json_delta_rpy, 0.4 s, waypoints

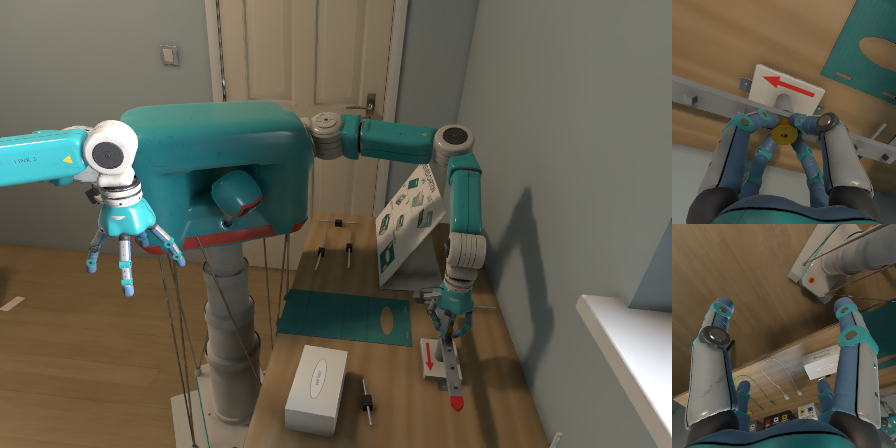R 338 -199 331, -1 0 -100, 20 98 0, 126, tips 0 -73 123, 72 0 123, 0 72 123, -72 0 123. L 475 407 105, -1 0 -100, -80 -60 0, 21, tips 0 17 123, 17 0 123, 0 -17 123, -18 0 122. Base. Camera 1049 -148 780, -79 37 -49, 39 92 5

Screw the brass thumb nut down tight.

{"right": {"position": {"x": -0.5, "y": 0.1, "z": 0.2}, "rotation": {"roll": 0.0, "pitch": -0.1, "yaw": 0.0}}, "left": {"position": {"x": -0.2, "y": 0.2, "z": 0.5}, "rotation": {"roll": -0.4, "pitch": -0.1, "yaw": -50.3}, "grip": 0.05, "thumb": {"thumb_x": 0.0, "thumb_y": -10.0, "thumb_z": -4.9}, "index": {"index_x": -13.2, "index_y": 0.0, "index_z": -6.7}, "middle": {"middle_x": 0.0, "middle_y": 15.0, "middle_z": -7.4}, "ring": {"ring_x": 13.1, "ring_y": 0.0, "ring_z": -6.6}}}
